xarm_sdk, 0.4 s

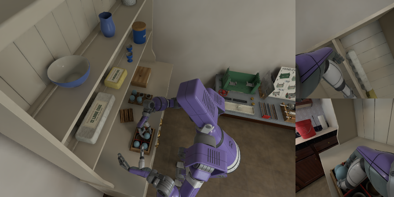R 422 28 98, -50 53 -69, 73 68 0, 25, tips 16 18 125, 14 71 126, 6 45 65, -10 42 58. L 439 258 394, 54 -83 11, -84 -53 12, 96, tips 15 12 123, 21 -106 124, 4 -106 125, -13 -107 122. Base. Camera 294 497 1197, 14 -58 -80, -97 -24 0
right.set_servo_cartesian([422.4, 27.7, 97.9, -179.9, -46.7, 132.9])
right.set_gripper_position(218)
right.move_thumb(15.7, 18.2, 124.8)
right.move_index(14.3, 71.2, 125.6)
right.move_middle(6.4, 44.6, 64.7)
right.move_ring(-10.0, 42.3, 57.5)
left.set_servo_cartesian([439.5, 258.1, 394.1, 47.7, -80.4, 74.7])
left.set_gripper_position(850)
left.move_thumb(15.0, 12.0, 123.1)
left.move_index(21.1, -105.6, 124.2)
left.move_middle(4.0, -106.2, 125.3)
left.move_ring(-12.6, -106.9, 121.5)
base.move(0.0, 0.0, 0.0)

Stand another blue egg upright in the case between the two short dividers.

right.set_servo_cartesian([424.8, 28.4, 61.5, -179.8, -46.7, 132.8])
right.set_gripper_position(84)
right.move_thumb(16.6, 26.7, 123.8)
right.move_index(15.3, 63.5, 124.3)
right.move_ring(-9.9, 41.5, 58.2)
left.set_servo_cartesian([439.5, 258.2, 394.1, 47.7, -80.3, 74.7])
base.move(-0.1, -0.2, 0.0)
